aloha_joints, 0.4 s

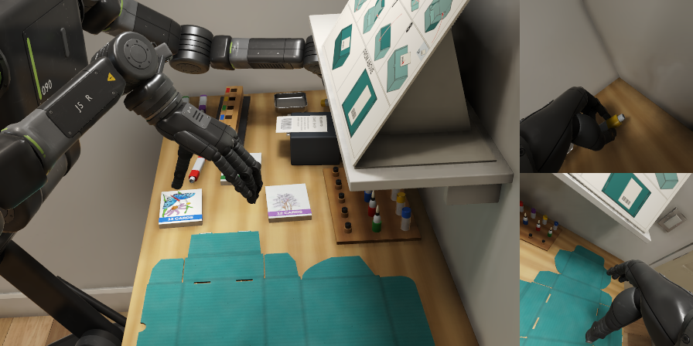R joints 90 60 -78 133 61 -87 72, 408 -200 261, 0 0 -100, 100 0 0, 96, tips 15 -12 123, 21 106 124, 4 106 125, -13 107 122, -28 104 102. L joints 39 38 -27 69 0 -89 98, 548 529 48, 19 14 -97, 0 -99 -14, 5, tips 15 -32 124, 16 -61 125, 7 -44 63, -10 -41 57, -22 -41 51. Torso joints 312. Base. Camera 650 -994 807, -18 82 -54, 98 18 -5
[0.682, 0.664, -0.473, 1.199, -0.008, -1.545, 1.711, 0.05, 0.015, -0.032, 0.124, 0.016, -0.061, 0.125, 0.007, -0.044, 0.063, -0.010, -0.041, 0.057, -0.022, -0.041, 0.051, 1.568, 1.049, -1.357, 2.328, 1.068, -1.517, 1.258, 1.00, 0.015, -0.012, 0.123, 0.021, 0.106, 0.124, 0.004, 0.106, 0.125, -0.013, 0.107, 0.122, -0.028, 0.104, 0.102, 0.312, 0.000, 0.000, 0.000]

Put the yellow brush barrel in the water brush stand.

[0.435, 0.883, -0.327, 1.455, 0.068, -1.355, 1.881, 0.00, 0.016, -0.043, 0.121, 0.018, -0.051, 0.122, 0.007, -0.045, 0.062, -0.010, -0.044, 0.055, -0.021, -0.041, 0.051, 1.563, 1.049, -1.360, 2.327, 1.064, -1.513, 1.258, 1.00, 0.015, -0.012, 0.123, 0.021, 0.106, 0.124, 0.004, 0.106, 0.125, -0.013, 0.107, 0.122, -0.028, 0.104, 0.102, 0.313, 0.000, 0.000, 0.000]
